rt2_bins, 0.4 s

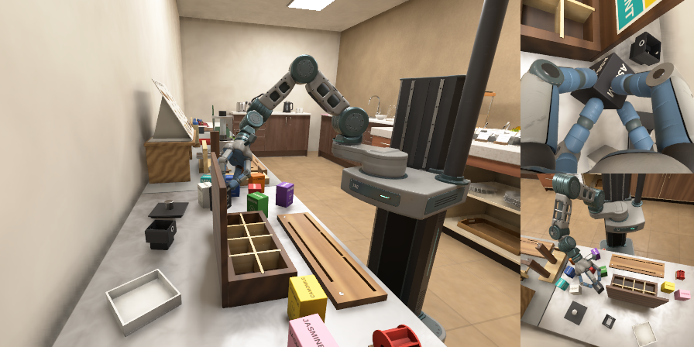R 582 -187 123, 61 46 -65, 61 -80 0, 41, tips 0 -29 157, 20 0 153, 0 31 157, -20 0 153. Camera 870 507 376, -49 -82 -28, -86 51 2

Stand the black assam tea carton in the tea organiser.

0 129 126 155 127 128 161 214 128 128 128 128 128 128 128 128 128 128 128 128
